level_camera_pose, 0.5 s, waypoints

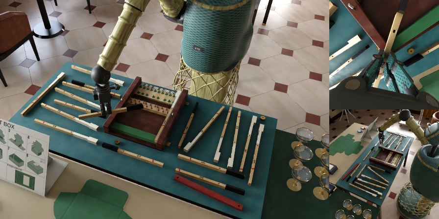R -271 1118 1033, -2 100 -2, 27 -2 -96, 11. Base. Camera 2050, 2 73 68, 100 -2 0
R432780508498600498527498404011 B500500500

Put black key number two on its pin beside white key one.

R476780509498600496574499433000
